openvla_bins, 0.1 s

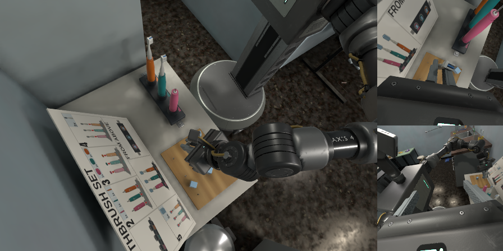R 50 -572 442, 64 75 19, -69 66 -28, 110. L -4 56 616, -54 -9 84, 64 -69 34, 12. Base. Camera 1500, 12 -34 -93

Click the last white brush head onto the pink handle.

128 128 128 128 128 128 255 128 110 122 128 128 128 0 128 128 128
